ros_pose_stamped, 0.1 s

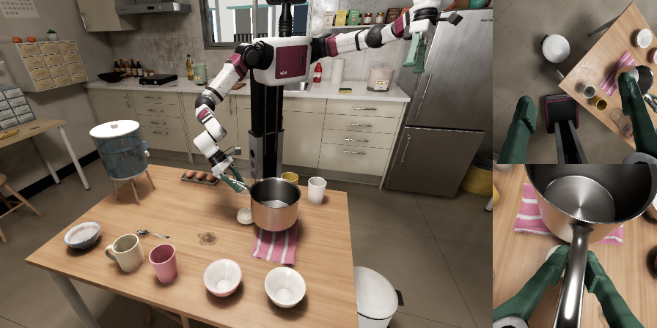R 418 -443 167, 50 40 -77, 63 -78 1, 13. L 618 94 562, 23 -23 -94, 22 -93 29, 100. Camera 1087 -750 687, -77 39 -50, 47 88 -3
right_pose: {position: {x: 0.4181, y: -0.4429, z: 0.1674}, orientation: {x: -0.885, y: -0.316, z: -0.323, w: 0.110}}
right_gripper: {position: 0.0129}
left_pose: {position: {x: 0.6182, y: 0.0943, z: 0.5624}, orientation: {x: 0.978, y: 0.127, z: 0.100, w: 0.133}}
left_gripper: {position: 0.1000}

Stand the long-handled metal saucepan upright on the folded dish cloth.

right_pose: {position: {x: 0.4321, y: -0.4308, z: 0.1465}, orientation: {x: -0.878, y: -0.319, z: -0.337, w: 0.118}}
right_gripper: {position: 0.0003}
left_pose: {position: {x: 0.6170, y: 0.0951, z: 0.5629}, orientation: {x: 0.978, y: 0.127, z: 0.100, w: 0.134}}
